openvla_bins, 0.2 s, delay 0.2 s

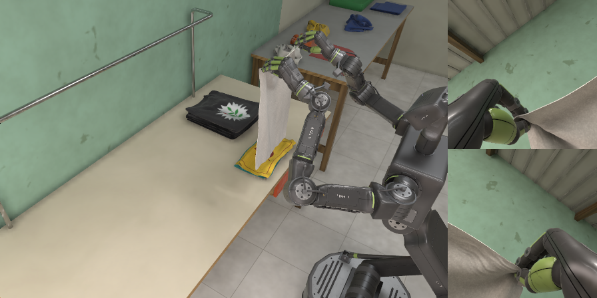R 290 -414 1460, -87 -10 49, -20 -83 -52, 0, tips 14 42 124, 22 48 125, 6 49 127, -12 47 122, -28 61 108. L 155 -285 1292, -76 -21 62, 17 85 49, 0, tips 13 -41 124, 21 -48 125, 8 -51 126, -12 -47 122, -28 -49 109. Base. Camera 1968, 3 -77 -63

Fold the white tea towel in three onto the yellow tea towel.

129 128 128 128 128 128 0 128 128 128 128 128 128 128 128 128 128 128 128 128 128 128 129 128 128 128 128 128 0 128 128 128 128 128 128 128 128 128 128 128 128 128 128 128 127 107 128
